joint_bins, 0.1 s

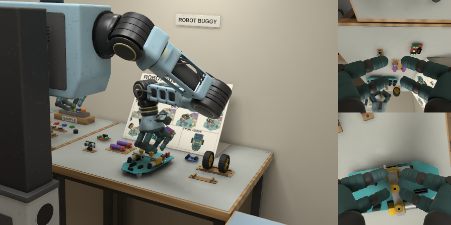R joints 44 40 -76 113 -130 101 85, 348 -164 64, -6 -23 -97, -96 27 0, 17, tips 19 -16 109, 19 17 109, -19 15 109, -19 -15 109. L joints 77 70 -98 103 -76 59 24, 439 258 131, 0 -41 -91, 100 0 0, 16, tips 19 16 109, 19 -16 109, -19 -16 109, -19 16 109. Torso joints 781. Base. Camera -739 -737 534, 87 42 -25, 45 -89 4

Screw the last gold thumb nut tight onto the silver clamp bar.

134 132 119 133 122 119 91 36 128 128 128 128 128 128 128 128 128 128 128 128 128 128 128 128 128 128 128 38 128 128 128 128 128 128 128 128 128 128 128 128 128 128 128 128
